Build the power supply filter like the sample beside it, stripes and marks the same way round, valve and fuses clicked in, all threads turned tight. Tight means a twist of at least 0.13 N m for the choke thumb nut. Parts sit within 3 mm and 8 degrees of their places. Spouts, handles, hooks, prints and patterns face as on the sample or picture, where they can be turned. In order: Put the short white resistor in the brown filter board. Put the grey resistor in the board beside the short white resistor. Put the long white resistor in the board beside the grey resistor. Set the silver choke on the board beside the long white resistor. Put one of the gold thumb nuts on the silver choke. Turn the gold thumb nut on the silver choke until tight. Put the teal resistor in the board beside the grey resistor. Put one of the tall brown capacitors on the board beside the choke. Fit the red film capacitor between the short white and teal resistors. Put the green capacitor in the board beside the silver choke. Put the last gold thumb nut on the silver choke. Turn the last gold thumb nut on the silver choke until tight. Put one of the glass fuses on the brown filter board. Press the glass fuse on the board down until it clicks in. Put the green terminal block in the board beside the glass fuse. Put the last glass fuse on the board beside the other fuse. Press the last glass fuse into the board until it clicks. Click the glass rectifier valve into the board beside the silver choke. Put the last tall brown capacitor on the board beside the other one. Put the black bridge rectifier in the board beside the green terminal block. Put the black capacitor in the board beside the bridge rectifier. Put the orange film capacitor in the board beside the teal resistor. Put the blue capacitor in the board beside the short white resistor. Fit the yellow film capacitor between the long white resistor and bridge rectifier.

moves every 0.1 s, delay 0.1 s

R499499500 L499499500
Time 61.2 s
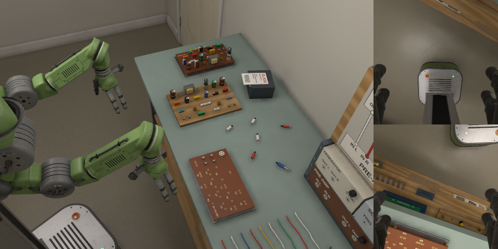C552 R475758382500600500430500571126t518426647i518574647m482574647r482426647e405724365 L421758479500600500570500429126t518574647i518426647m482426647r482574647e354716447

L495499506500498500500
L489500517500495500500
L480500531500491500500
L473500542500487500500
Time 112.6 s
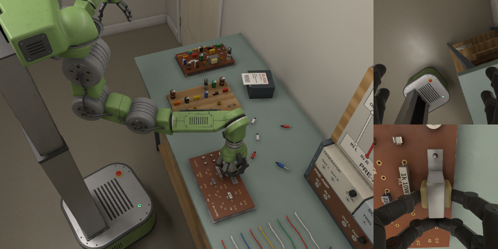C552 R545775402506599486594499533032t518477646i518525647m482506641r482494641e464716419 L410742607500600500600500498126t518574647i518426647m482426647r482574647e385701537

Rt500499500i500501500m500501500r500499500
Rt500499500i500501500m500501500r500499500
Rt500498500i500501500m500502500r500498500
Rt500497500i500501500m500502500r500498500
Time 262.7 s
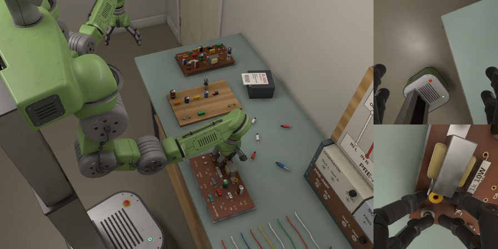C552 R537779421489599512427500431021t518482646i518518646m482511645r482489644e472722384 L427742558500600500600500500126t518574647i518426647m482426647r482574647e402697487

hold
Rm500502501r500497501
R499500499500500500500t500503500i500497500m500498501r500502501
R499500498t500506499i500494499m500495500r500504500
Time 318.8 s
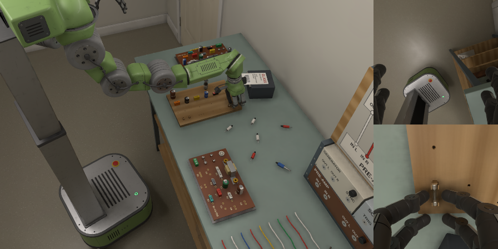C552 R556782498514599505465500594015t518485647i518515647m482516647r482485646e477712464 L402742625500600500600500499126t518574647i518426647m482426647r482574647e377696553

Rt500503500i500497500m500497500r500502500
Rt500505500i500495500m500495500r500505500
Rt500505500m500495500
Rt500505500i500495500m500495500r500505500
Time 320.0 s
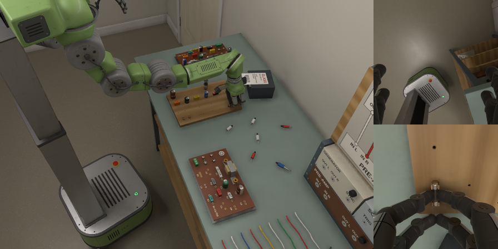C552 R556782497514599505465500594002t518491647i518509646m482506646r482493646e477712464 L402742625500600500600500499126t518574647i518426647m482426647r482574647e377696553

R498491498500501501500
R497481496500502501500
R494479485500508500500
R490485474500515499500
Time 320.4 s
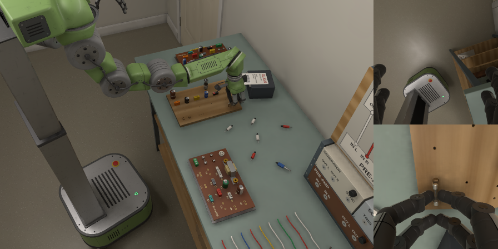C552 R556778497514599505467500594002t518491647i518510647m482506646r482493646e476711464 L402742625500600500600500499126t518574647i518426647m482426647r482574647e377696553

R487491467500519500500
R487494465500519500500
R488497466500519500500
R488498466500519500500
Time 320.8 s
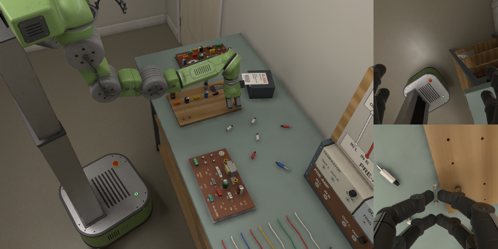C552 R551774483515599501492500600002t518491647i518510647m482506646r482493646e470714458 L402742625500600500600500499126t518574647i518426647m482426647r482574647e377696553

R489498467500519501500
R488498467500519501500
R488498466500519500500e488507489 Le501499501
R487499466499519500500
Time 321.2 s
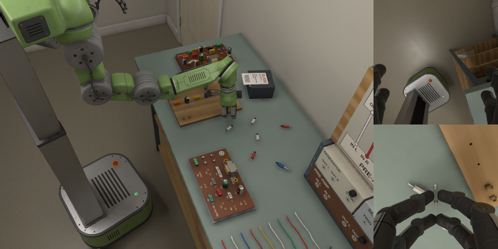C552 R547773470515599498519500598002t518491647i518510647m482506646r482493646e464716452 L402742625500600500600500499126t518574647i518426647m482426647r482574647e377696553

R488499467499519500500
R488499467500519500500
R488498467500519500500
R488499466500519501500
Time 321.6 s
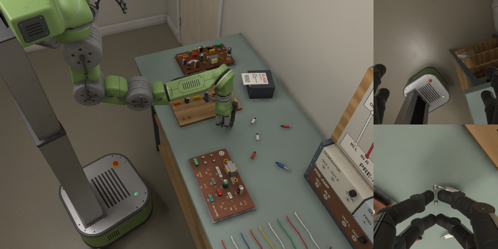C552 R542773456514599494545499589002t518491647i518510647m482506646r482493646e458718448 L402742625500600500600500499126t518574647i518426647m482426647r482574647e377696553

R488499467499519501500
R488499466499519500500
R488498467499519500500
R488498467500519500500
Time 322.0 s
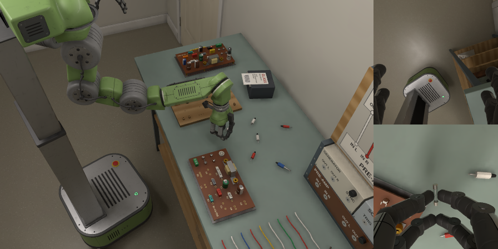C552 R537773442511599490567500574002t518491647i518510647m482506646r482493646e454718444 L402742625500600500600500499126t518574647i518426647m482426647r482574647e377696553

R488498467500519500500
R487499466500519500500
R488500466500520500500
R488501468499519500500
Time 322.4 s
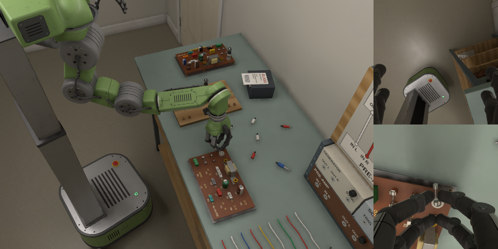C552 R532772429508599488585500553002t518491647i518510647m482506646r482493646e451718440 L402742625500600500600500499126t518574647i518426647m482426647r482574647e377696553

R491502474499515500500
R493503481500510501500
R495503488500506501500
R497502493499504500500
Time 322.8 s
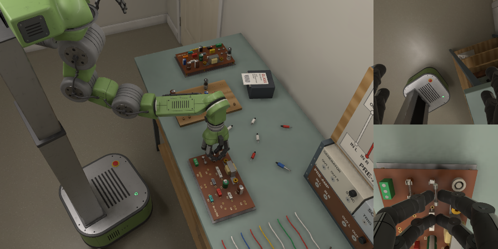C552 R529773419505599486593500536002t518491647i518510647m482506646r482493646e450718438 L402742625500600500600500499126t518574647i518426647m482426647r482574647e377696553

R498501497
hold
hold
hold
R498505499
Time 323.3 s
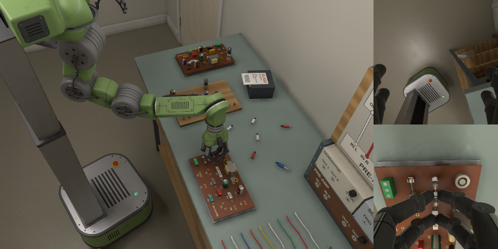C552 R529774418505599485594501533002t518491647i518510647m482506646r482493646e449718438 L402742625500600500600500499126t518574647i518426647m482426647r482574647e377696553

R498511498
R498512499501501500500
R499509499
R499505500500500500500
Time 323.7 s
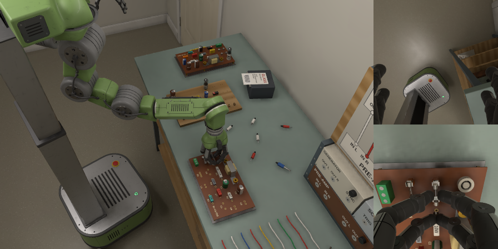C552 R528778418504599486594500533002t518491647i518510647m482506646r482493646e449719438 L402742625500600500600500499126t518574647i518426647m482426647r482574647e377696553

hold
hold
hold
Rt500502500i500496499m500498500r500502500
Rt500499500i500499500m500499500r500501500
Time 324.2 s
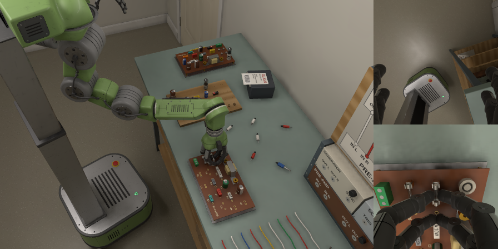C552 R528779418504599485594501533002t518492646i518510647m482506646r482493646e449719438 L402742625500600500600500499126t518574647i518426647m482426647r482574647e377696553

Ri500501500m500501500r500499500
R499500499t500499500i500502500m500502500r500498500
Rt500498500i500503500m500503500r500497500
Rt500497500i500503500m500503500r500497500
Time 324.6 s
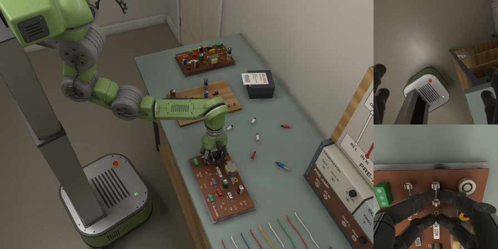C552 R528779418504599486594501533006t518490647i518512647m482508646r482492646e449719438 L402742625500600500600500499126t518574647i518426647m482426647r482574647e377696553

Rt500497500m500504500r500497500
Rm500504500r500497500
Rr500497500
hold
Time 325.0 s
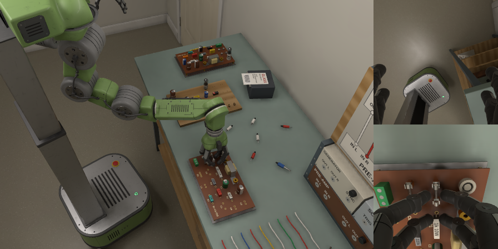C552 R528779418504599485594501533011t518487647i518514647m482512646r482488646e449719438 L402742625500600500600500499126t518574647i518426647m482426647r482574647e377696553

Rm500501500
Rt500499500
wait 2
R499496500
R499493500
R499491500
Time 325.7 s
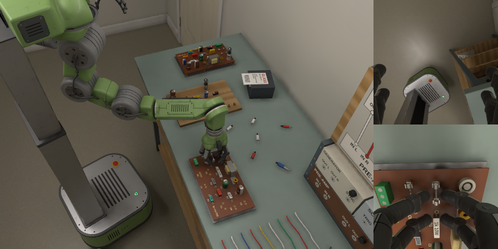C552 R528778418505599485594501533012t518486647i518514647m482514646r482487646e449719438 L402742625500600500600500499126t518574647i518426647m482426647r482574647e377696553

R499492499
hold
hold
hold
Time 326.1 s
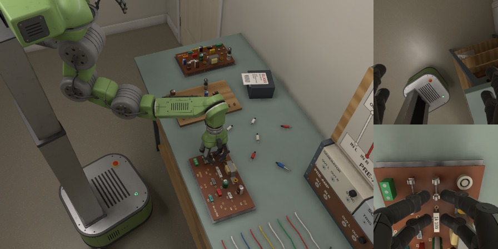C552 R528775418504599485594501533012t518486647i518514647m482514646r482487646e449718438 L402742625500600500600500499126t518574647i518426647m482426647r482574647e377696553

R499499500t500506500i500494500m500496501r500504501
hold
Rt500506500i500494499m500495500r500505500
Rt500506499i500494499m500493499r500506499
R500501499t500502499i500497499m500496499r500504499
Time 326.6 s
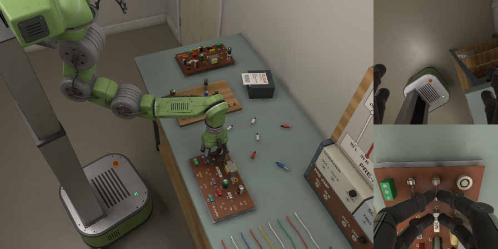C552 R528775418504599485594501533000t518492647i518508647m482509647r482491647e449718438 L402742625500600500600500499126t518574647i518426647m482426647r482574647e377696553

R500503499t500508496i500487494m500487494r500512494
R499505499t500512494i500482491m500483491r500517492
R499505500t500514493i500480489m500481489r500519490
R499505500t500507497i500490496m500491496r500509496
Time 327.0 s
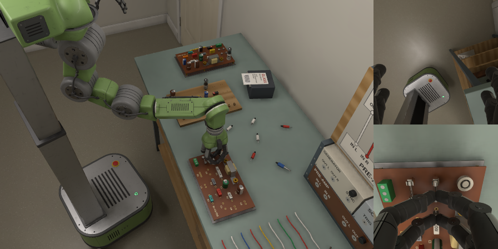C552 R528777418504599486594501533000t518495646i518505646m482505646r482495645e449719438 L402742625500600500600500499126t518574647i518426647m482426647r482574647e377696553

R499507500t500505498i500492497m500493497r500507497
R498509499
R498512499
R498512499r500507497
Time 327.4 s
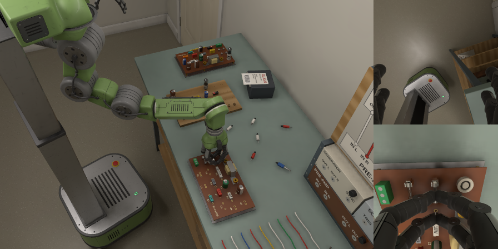C552 R529777418505599486594500533000t518495646i518505645m482506646r482494646e449719438 L402742625500600500600500499126t518574647i518426647m482426647r482574647e377696553

R498511499
hold
hold
R498498505
R498487514500500501500i500494498m500493497
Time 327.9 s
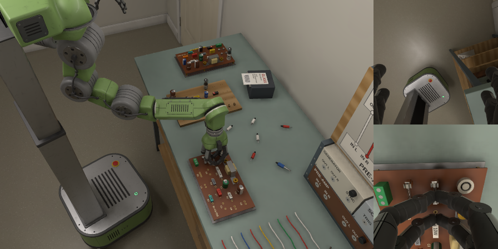C552 R529778418505599486594500533000t518495646i518505645m482506646r482494646e450719437 L402743625500600500600500499126t518574647i518426647m482426647r482574647e377696553

R498481530t501500499i500499499m500499499r500501499
R497481546501500500500t501490500i500510500m500509500r500491500
R496486555t500484501i500517501m500516501r500484501e499496513 Le500499500
R497490557501499500500t500485501i500516501m500516501r500484501
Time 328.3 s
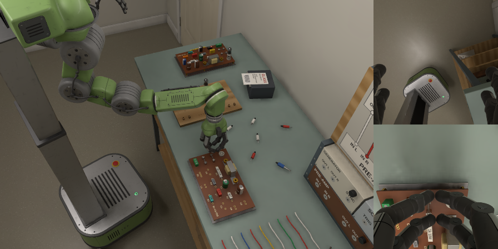C552 R528772432504599486594500533006t519488646i518510646m482510646r482490646e448717440 L402742624500600500600500499126t518574647i518426647m482426647r482574647e377696553

R498493557502499501500t500492500
R498494557
R499494556
R498495556502500500500
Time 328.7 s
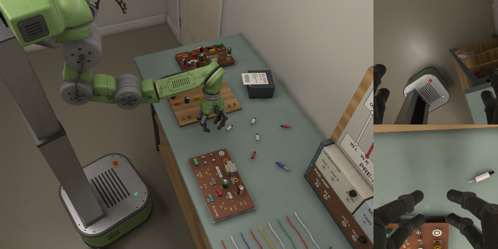C552 R527769456504599487594501534030t518477647i518523647m482523647r482477647e449715446 L402742625500600500600500499126t518574647i518426647m482426647r482574647e377696553

R498494556
R497494556502499500500
R497494556502499501500
R497494557
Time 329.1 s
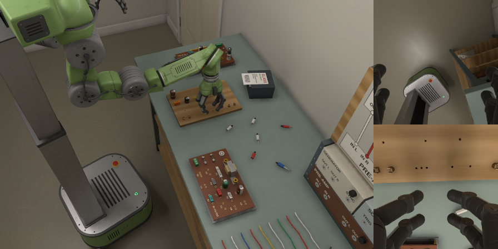C552 R526767479504599489594500534030t519477647i518523647m482524647r482476647e453711453 L402742625500600500600500499126t518574647i518426647m482426647r482574647e377696553

R498494556502500500500
R498494556
R498495554502500500500
R498496551503499500500
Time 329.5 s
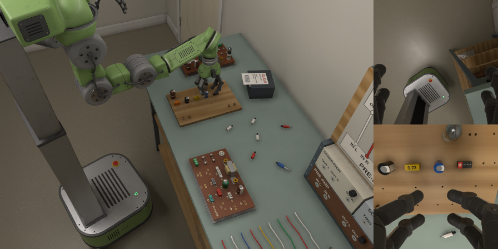C552 R525765503503599490594500534030t519477647i518523647m482524647r482476647e459706464 L402742625500600500600500499126t518574647i518426647m482426647r482574647e377696553

R498499540
R499501527
R499502515501500500500
R499501508
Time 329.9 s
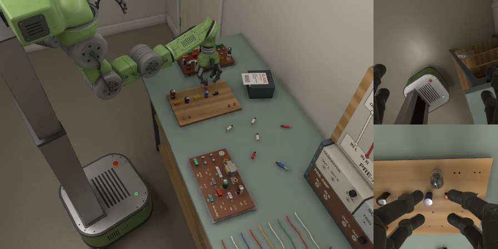C552 R525765518503600492594500535030t519477647i518523647m482524647r482476647e463703473 L402742625500600500600500499126t518574647i518426647m482426647r482574647e377696553

hold
hold
hold
hold
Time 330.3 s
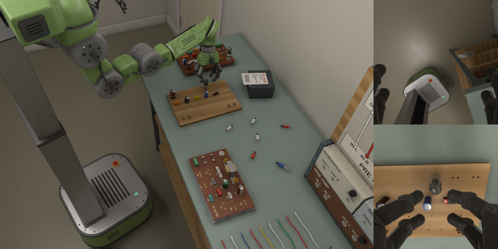C552 R525765520503600492594500535030t519477647i518523647m482524647r482476647e464702475 L402742625500600500600500499126t518574647i518426647m482426647r482574647e377696553

hold
R500499498
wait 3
R500511498e502508501 Le501499501
R500521498
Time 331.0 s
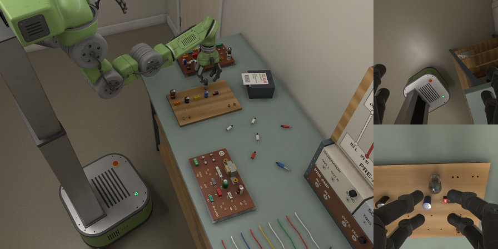C552 R525765519503600492594500535030t519477647i518523647m482524647r482476647e464702474 L402742625500600500600500499126t518574647i518426647m482426647r482574647e377696553

R500523498
R500517499
R499509499
hold
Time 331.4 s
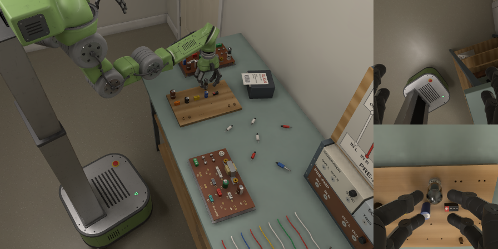C552 R525773519503600492594500535030t519477647i518523647m482524647r482476647e464706474 L402742625500600500600500499126t518574647i518426647m482426647r482574647e377696553

R499499499
Rt500503500i500497500m500497500r500503500
Rt500508500i500492500m500491500r500508500
Rt500512500i500488500m500488500r500512500
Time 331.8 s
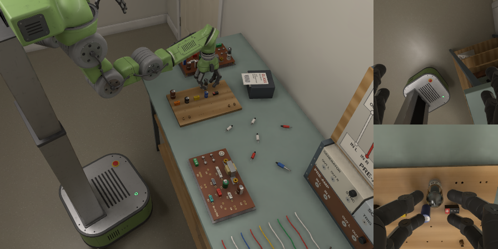C552 R525774519503600492594500535029t519477647i518523647m482523647r482477647e464707474 L402742625500600500600500499126t518574647i518426647m482426647r482574647e377696553

Rt500502499i500497499m500497499r500503499
Rt500505498i500491497m500492497r500508497
Rt500511495i500484493m500487494r500513494
Rt500514494i500481492m500483492r500516493
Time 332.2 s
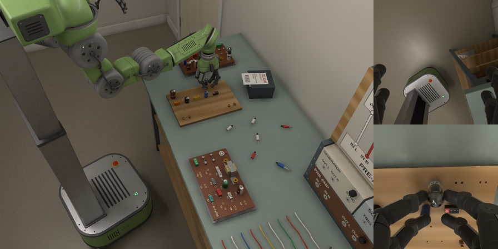C552 R525774519503600492594500535018t519483646i518517646m482514646r482486645e464707474 L402742625500600500600500499126t518574647i518426647m482426647r482574647e377696553

Rm500489494
Rt500514494i500480492m500491496r500509496
Rt500514495
hold
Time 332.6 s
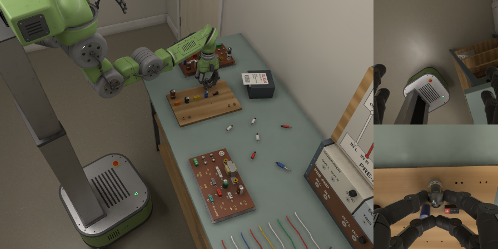C552 R525774519503600492594500535015t519485646i518516646m482506642r482494642e464707474 L402742625500600500600500499126t518574647i518426647m482426647r482574647e377696553

R500497499
R500488499
R500477497500501500500
R500469487500505500500
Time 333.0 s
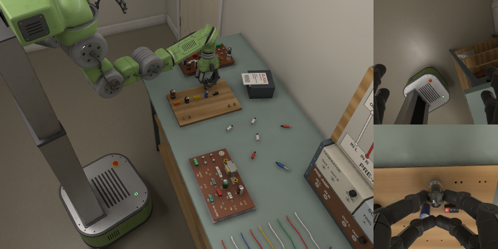C552 R525772519503600492594500535015t519485646i518516646m482506642r482494642e464706474 L402742625500600500600500499126t518574647i518426647m482426647r482574647e377696553

R500468476500511500500
R502477466500516500500
R503489461500519501500
R503497458500520501500
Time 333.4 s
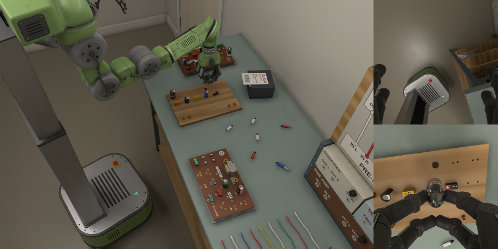C552 R526761511503600492597499522015t519485646i518516646m482506642r482494642e462702470 L402742625500600500600500499126t518574647i518426647m482426647r482574647e377696553

R503499458500520500500
R502501459500520500500
R502502459499520500500
R502502458499520501500e497503484
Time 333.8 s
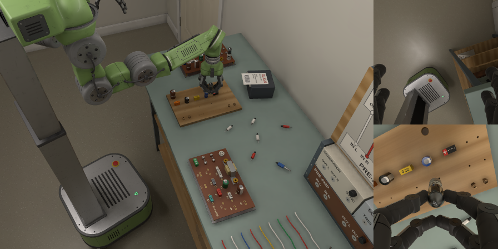C552 R527760495500600493600500494015t519485646i518516646m482506642r482494642e460702461 L402742625500600500600500499126t518574647i518426647m482426647r482574647e377696553

R502502458499519500500e497504484
R502502459500519500500e497503485
R503502459500520500500
R503502459500520500500
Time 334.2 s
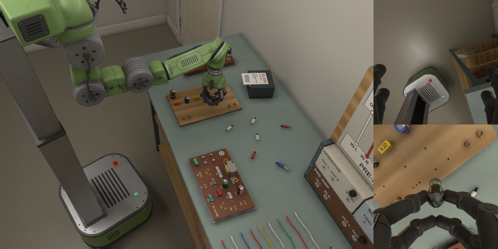C552 R528761478498600493594500467015t519485646i518516646m482506642r482494642e458703454 L402742625500600500600500499126t518574647i518426647m482426647r482574647e377696553

R502502459499520500500
R502501459499519500500
R502502459500519500500e501507487 Le501499501
R502502459500520500500e502508487
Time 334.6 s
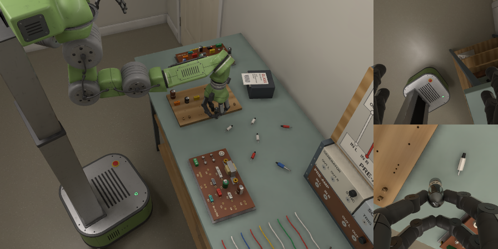C552 R529762461495600494581500442015t519485646i518516646m482506642r482494642e457703449 L402742625500600500600500499126t518574647i518426647m482426647r482574647e377696553

R502502459499520500500
R502502459499520500500
R502502459500519500500
R502503459500519500500
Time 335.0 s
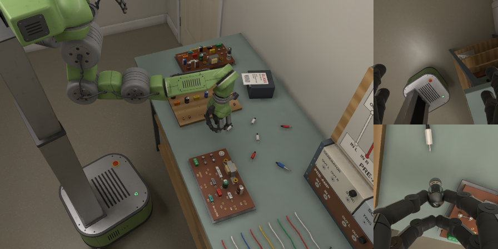C552 R531763445493600495562500421015t519485646i518516646m482506642r482494642e458705443 L402742625500600500600500499126t518574647i518426647m482426647r482574647e377696553

R502503461499519500500
R501504469499516500500
R501505477499511499500
R501504486500506499500
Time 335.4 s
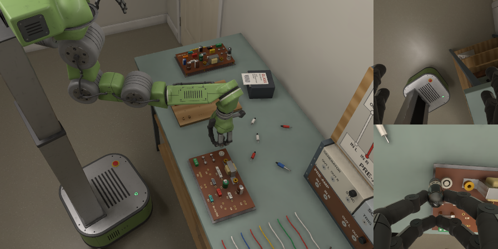C552 R532765430492600497539501408015t519485646i518516646m482506642r482494642e460704438 L402742625500600500600500499126t518574647i518426647m482426647r482574647e377696553

R500502492500504500500
R499500496
hold
hold
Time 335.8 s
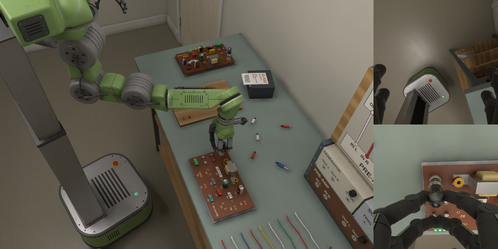C552 R532766426492600498533501405015t519485646i518516646m482506642r482494642e460704437 L402742625500600500600500499126t518574647i518426647m482426647r482574647e377696553

hold
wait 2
R499499501
hold
hold
